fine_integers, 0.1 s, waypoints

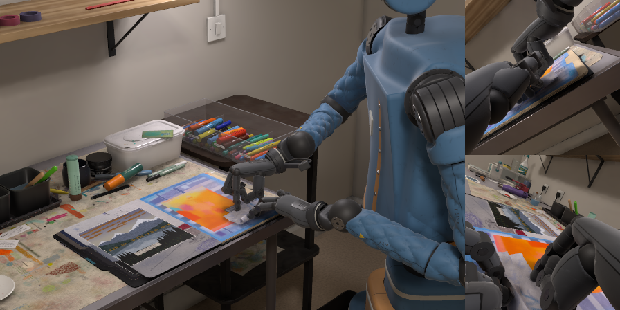R 462 -83 762, 38 33 -86, 89 10 44, 0, tips 23 43 81, 23 39 120, 6 44 75, -13 40 67. L 361 -17 736, 39 -38 -84, -65 52 -54, 0, tips 58 -103 74, 29 -109 122, 6 -106 125, -18 -107 121. Camera 474 1554 1590, 0 -92 -39, -100 1 -1
46213,-8302,76223,18937,22640,7924,0,2301,4324,8073,2280,3880,11999,560,4363,7486,-1311,4027,6672,36101,-1671,73618,-12062,25655,-7889,0,5815,-10317,7379,2942,-10937,12214,560,-10557,12507,-1799,-10693,12086

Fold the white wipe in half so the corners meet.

46588,-8620,75895,18953,22617,7867,0,2357,4380,8068,2282,3900,11905,560,4388,7636,-1302,4028,6662,36348,-1863,73730,-12078,25670,-7855,0,5842,-10247,7470,2929,-10938,12221,560,-10600,12509,-1808,-10701,12077
